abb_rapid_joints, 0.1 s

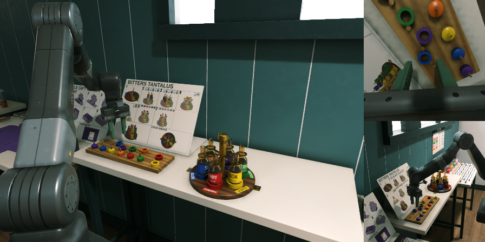R joints -36 49 69 0 62 153, 573 298 77, 0 -1 -100, -90 44 0, 42. Torso joints 476. Base. Camera -147 -441 494, 81 47 -35, 49 -87 -2
MoveAbsJ [-36.4,49.4,68.5,-0.2,62.2,152.9], vmax, fine, tool0;
g_MoveTo 41.9;
Set_torso [476.0];
Set_base [0.0,0.0,0.0];

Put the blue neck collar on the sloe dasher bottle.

MoveAbsJ [-36.8,50.4,68.4,0.0,61.0,153.2], vmax, fine, tool0;
Set_base [-0.2,0.0,0.0];
